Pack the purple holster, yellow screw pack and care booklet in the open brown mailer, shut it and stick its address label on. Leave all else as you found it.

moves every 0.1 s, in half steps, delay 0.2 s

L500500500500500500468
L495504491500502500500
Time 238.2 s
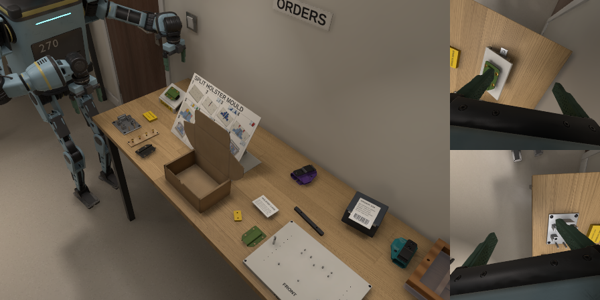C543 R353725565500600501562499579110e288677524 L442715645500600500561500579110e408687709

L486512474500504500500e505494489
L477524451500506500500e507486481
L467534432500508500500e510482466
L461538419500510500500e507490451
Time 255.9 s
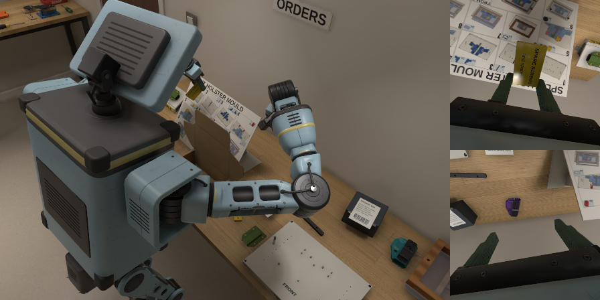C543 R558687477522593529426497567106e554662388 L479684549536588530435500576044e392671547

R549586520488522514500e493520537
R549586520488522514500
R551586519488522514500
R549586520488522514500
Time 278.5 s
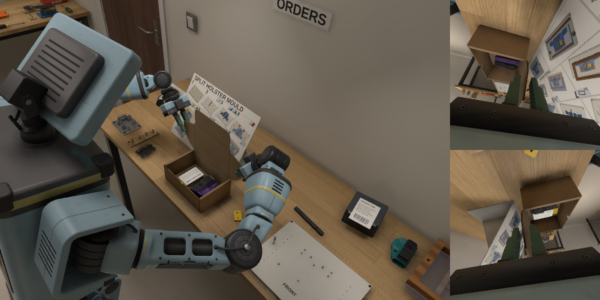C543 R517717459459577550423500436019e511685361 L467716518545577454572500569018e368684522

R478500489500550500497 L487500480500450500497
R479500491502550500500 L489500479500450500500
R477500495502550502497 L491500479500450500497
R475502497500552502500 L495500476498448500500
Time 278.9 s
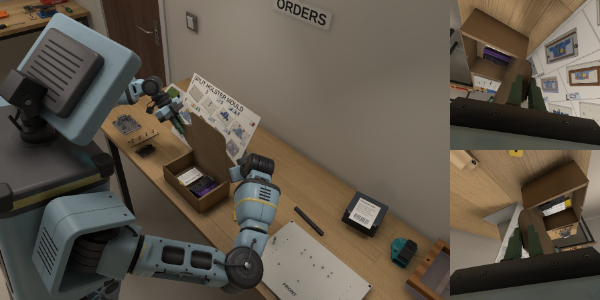C543 R514717457478577560407500465013e511686349 L464716514557577471546499589012e357686524

R476502501500552502497 L499500476498448500497
R474502504500550502500 L501500476500448500500
R480502503500552500497 L502500482500448500497
R481502507500554500500 L503500479500448500500
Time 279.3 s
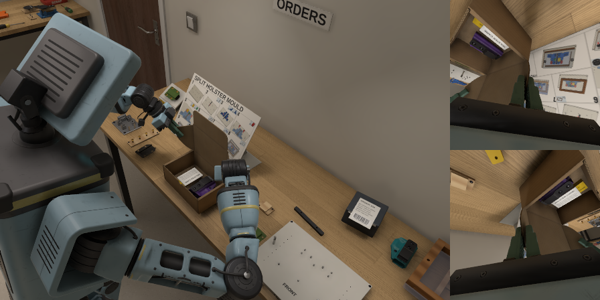C543 R509717456499577564400500498006e510688344 L463716509563577491515500599005e352687524

R483502508500554500500e493520549 L504500481500446498500e545518488
R483502508500552500500e490520558 L506502481500446498500
R483504508504552497500e484526561 L507502481501448496500
R481508507509550493506 L505506479507450489506
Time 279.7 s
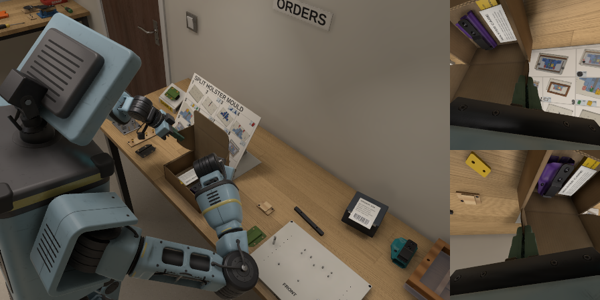C543 R503717457526576559409500540002e508693352 L463716504562576519471499596002e360692521

R478514501516544484500 L499512478513458480500
R475520497523536479500 L493518477519466473500
R479526491530522472500 L489524477524476467500
R482532486532512467500e477540477 L485530482529488464500
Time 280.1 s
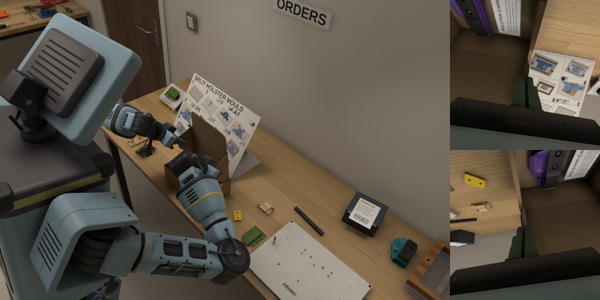C543 R498718459551569551429500571003e504700364 L464718499557569545438499579002e371699515

R486534486533504463500e479536466 L484532486533496463500e465536483
R488536487531500463500e477534467 L485534490532500465500e466530484
R490530489524500470500e480526474 L489528491526502470500e474526485
R495522493517500477500 L491522495519500479500
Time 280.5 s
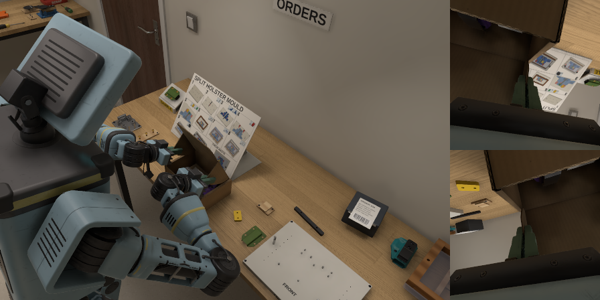C543 R494724456570540559437497578003e498709360 L461724494566541563430502572002e367708510

R499514496508500487500 L496512499511500490500
R502506498501500496500 L498506500504500497500
L500500502
hold
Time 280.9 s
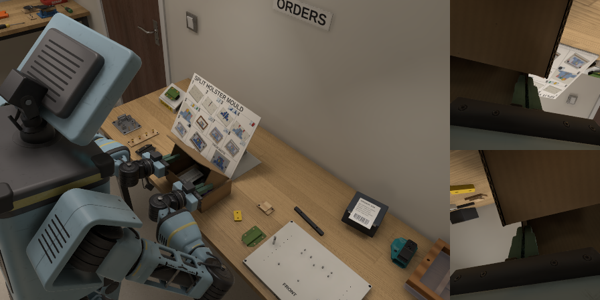C543 R492729455575519564436497576003e495713356 L459728493572519567432502573002e362713507

L500500502500500500513
hold
hold
hold
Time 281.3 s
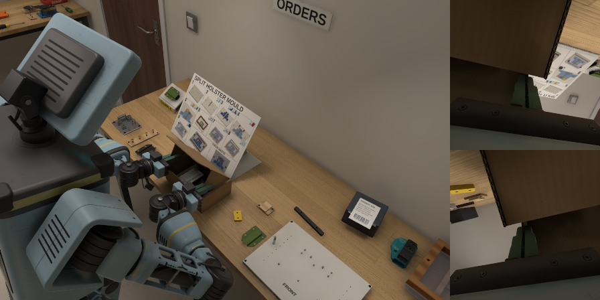C543 R492729455574519564435498576003e495713355 L460729493572519566432502573002e362712507

hold
hold
hold
hold
L497500496
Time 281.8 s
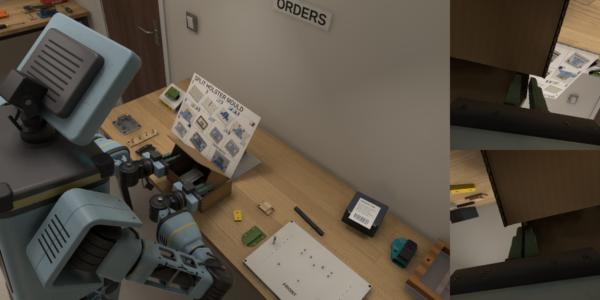C543 R492729454575519564436498576003e495713356 L459729493572519567432502573015e362712508

L484496486
L469490478500502502515
L456480486502512516500
L452470501504524530526
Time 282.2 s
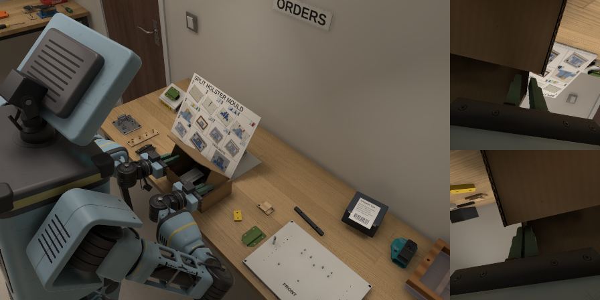C543 R492729455575519564436498577003e495713356 L457728491572519566432502573016e361713507

L466466521503534540500e439436553
L484468534504540548500e438430547
L495468539507542550500e452416547
L503466536506542548500
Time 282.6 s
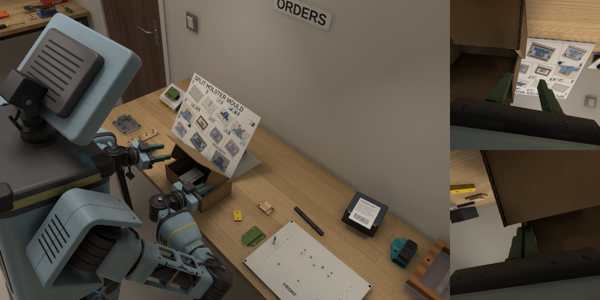C543 R492729455575519563436498577003e495713356 L449722493577536552450485585049e351705515

L506468531504540548500
L508466529503538548520
L509464525503540548500
L509462523505542550500
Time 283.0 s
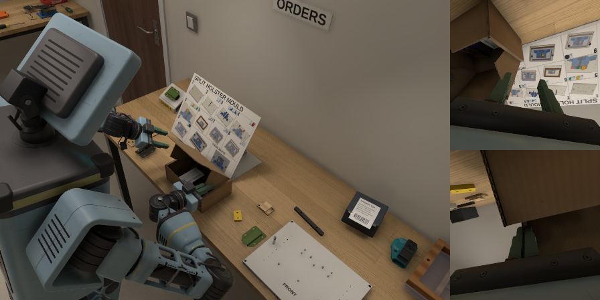C543 R492729455575519563436498577003e495713356 L449715500574559533482470594049e344685524

L511456521505544554500e554442511
L520442511506550562500
L530434496505556566500
L543440474504550560500
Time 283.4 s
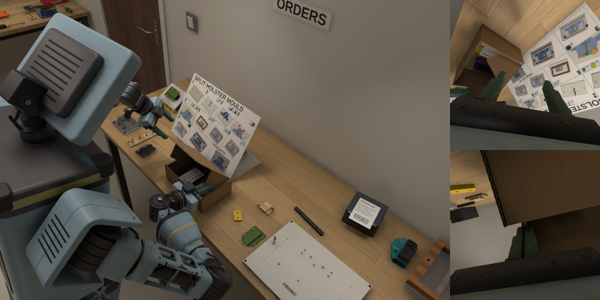C543 R492729455575519563436498577003e495713356 L451706506554583516523467592069e352670528

L552460453504538546500
L556484440504524530500
L558502434502514516500
L557510432501510510500
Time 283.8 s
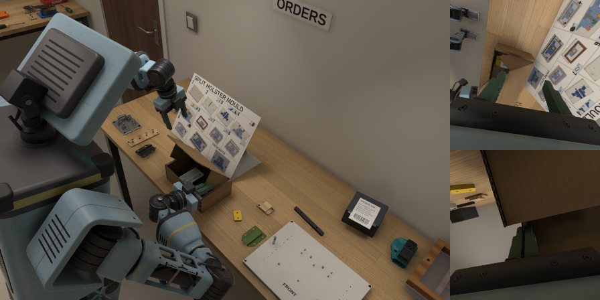C543 R492729455575519563436498577003e495713356 L462693499516599505567485573069e379656523

L554512434503508508500
L529516444503504506500e546496468
L500524456501502504500
L484534468
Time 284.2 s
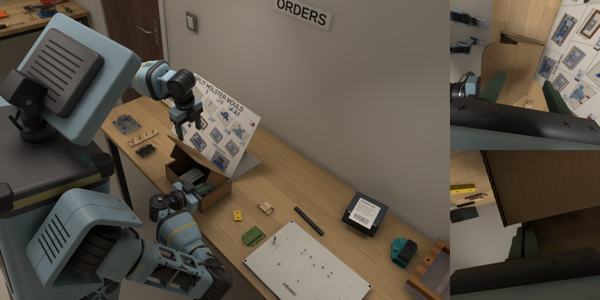C543 R492729455575519563436498577003e495713356 L473695484507600506574490567069e399655513

L479542477
L484552484
L491558491498500500497
L500558498
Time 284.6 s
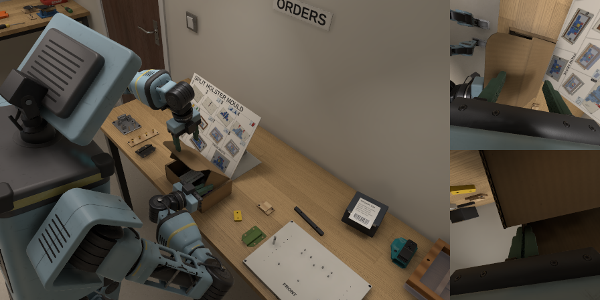C543 R492729454575518564436498577003e495714356 L470702478506600506574491567069e401657512

L507554505498500500497
L509548509496500503497
L507540509497500505497
L505524505
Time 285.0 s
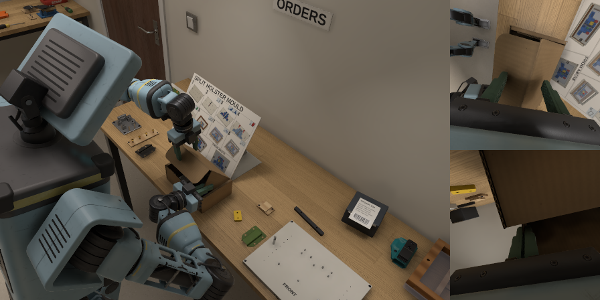C543 R492729454575518563436498577003e495714356 L470713478505600504574493567063e400664512

hold
hold
R498498500500500500514
hold
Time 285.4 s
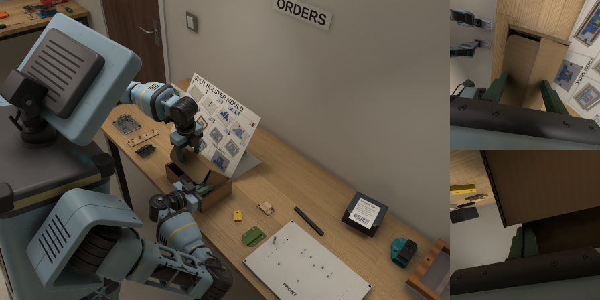C543 R492729455575519563436498577003e495713356 L471716478503600503575496566061e401666511

hold
R500502500
R497502496
R484498486
R474492471 L503506504500500498497
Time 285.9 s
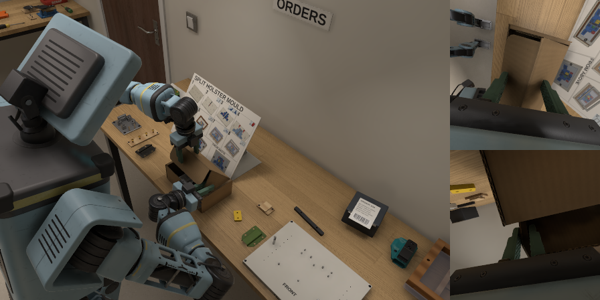C543 R492729455575519563436498577017e495714356 L471717478503600503575495566062e401666511

R476486455 L505508507505502493500
R492478443e510486456 L507514507512502486497
R532478439e528464436 L505518505517502479497
R561478445e534450425 L498522502521500475497
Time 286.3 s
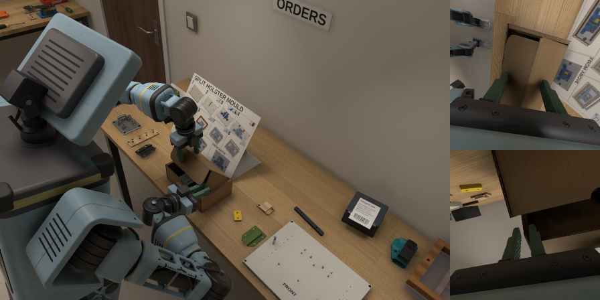C543 R488727448575519563436498577017e494715352 L472717479505600505575493566059e400666511

R559482456e526454436 L494528497525500472497
R540486470 L491530495525500472497
R520494487 L489532493523500473500
L489532493521500475500e492514503
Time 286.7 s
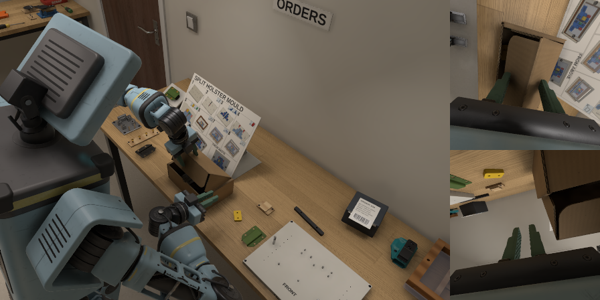C543 R497722436575519563436498577017e500706338 L472721478522595520572470562054e397668513

L491528495516500482500
L494520497509500491497
L491514495489500512500
L489508493474500530510
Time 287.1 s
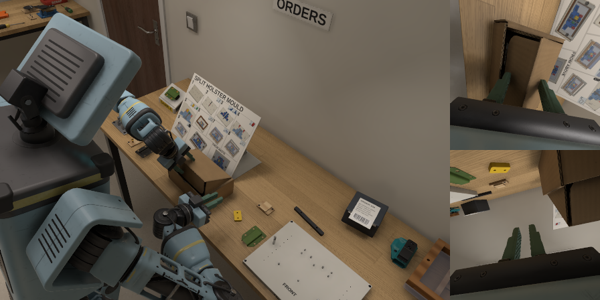C543 R500721435575519563436498577017e501703335 L470727477539585534565448556053e396671514

L486504490467500537500
L484506484469500537517
L481514482476500530500
L482522484484500518504
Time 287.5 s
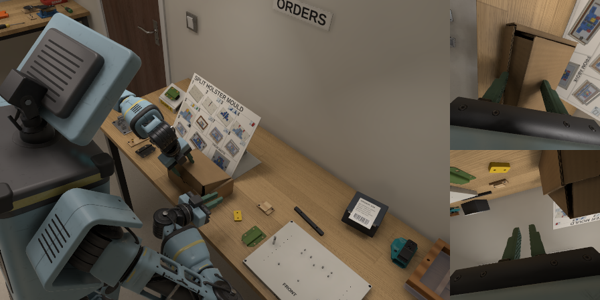C543 R500721435575519563436498577017e500704335 L468729476528593524570463561061e396671514

L484526488
L491524491500500500500
L495516495
L498508498
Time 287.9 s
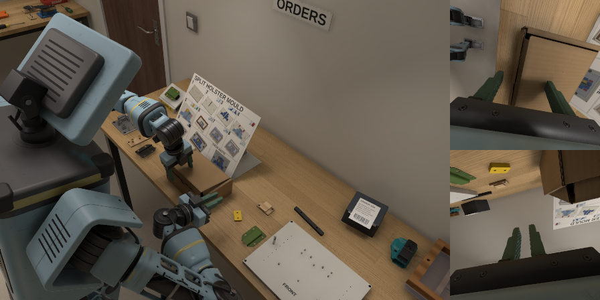C543 R500722435575519563436498577017e500704335 L464732472511599509575486565078e396674513

hold
hold
L500502500500500500503
L498506500
L498510500500500498500
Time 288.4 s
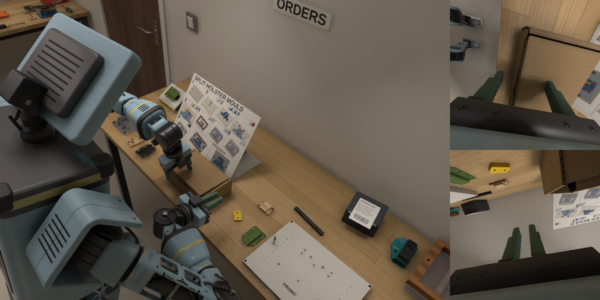C543 R500721435575519563436498577017e500704335 L463734472511599510575485565078e396675513

L498514498502500498500
L498514498
L498512498
L498510498500500500500
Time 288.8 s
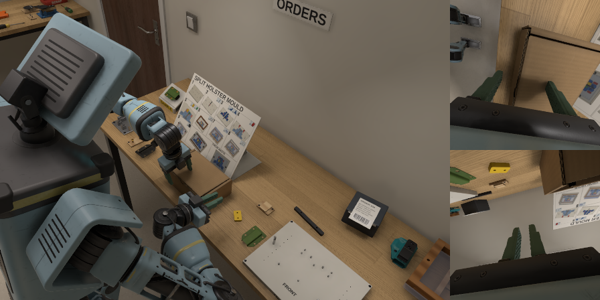C543 R500722435575519563436498577017e500704335 L463736471513599511574483565081e395676513

L498508500
hold
hold
R523500493493496493530 L498486500
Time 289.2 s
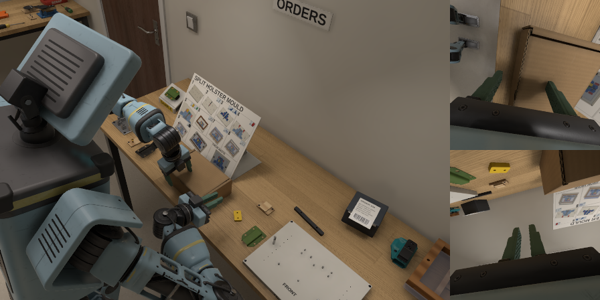C543 R500721435575519563436498577017e500704335 L463737471514598512574482564081e395676513

R549502487484492486500 L496464503498498502460e501476506
R576500480475486477500 L490438514494486501460e486466516
R597502473466482470500 L475430526486472500460e465470527
R607502471461482467500 L455442542478452501460e437484539
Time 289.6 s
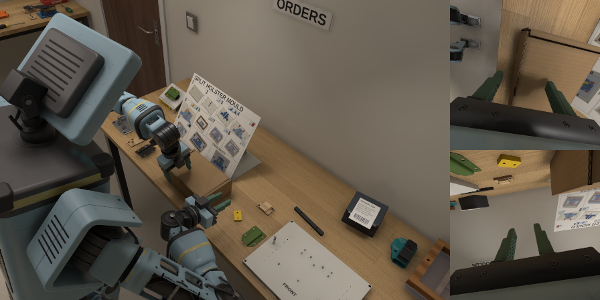C543 R507722433574519565433509573041e502700331 L462732472513598511573483566073e395674513

R607504471461482467500 L441460558470436502460e413498544
R605504472461480467500 L438470565466430501463e401504542
R607504471461480467500 L442474560468432500500e402502536
R607506471463480467500 L454478547476448501500
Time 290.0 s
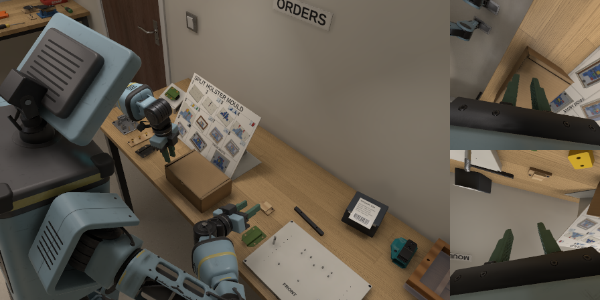C543 R531722427569520570431546555047e505684319 L452720482511599497541498591015e382670521

R607510469463480467500 L470484532484464502500
R609512469461480467500 L486492516492482501500
R607514469461482467500
R605516472463482467500e508492515
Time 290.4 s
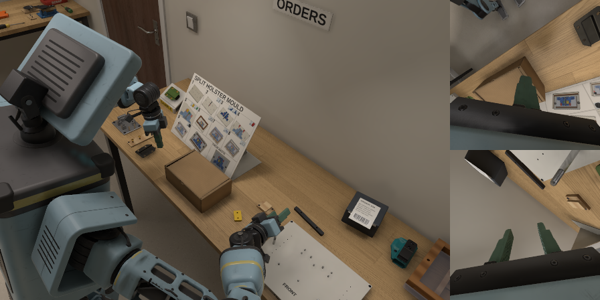C543 R555724420563524574440575527047e504676313 L443716492514598485507514599000e364670527

R601514474465482468500 L500500500500500500500
R570510480475488477500
R537512487484494488500
R523504493491496493500
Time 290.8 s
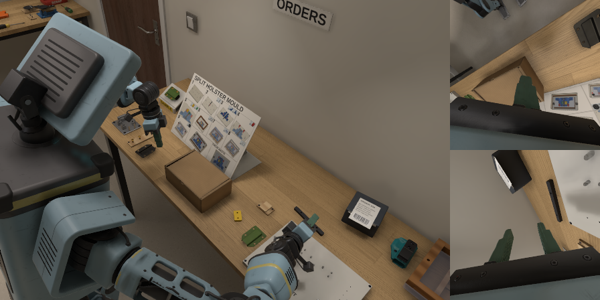C543 R577727414560529575459591498047e506675315 L443716492514598485506514599000e363670527

R524502495493496493500
R522504497493496493500
R520502499493494493500
R523502493491496493500
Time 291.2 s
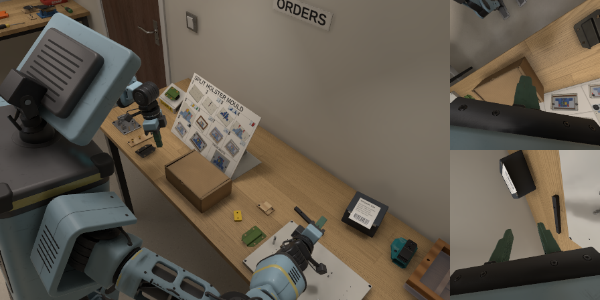C543 R583728413559531575465593489047e506678317 L443716492514598485506514599000e363670527

R527508488491500493500e506502511
R527504490493498493500e517474518
R531506490491494491500e522462527
R539506487486492488500
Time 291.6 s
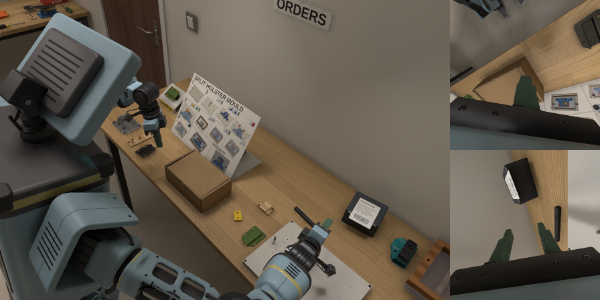C543 R588729411559532574471594482047e506681319 L443716492514598485506514599000e363670527

R533504489488494489500
R517504494493496495500
hold
L500500500
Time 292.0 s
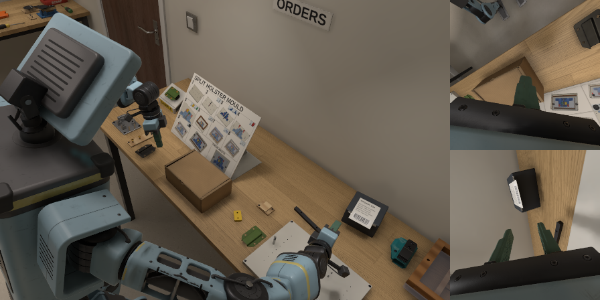C543 R595730409557534575479594473047e510674325 L443716492514598485506514599000e363670527

hold
B503498500
B514493500
B527486500
B536481500
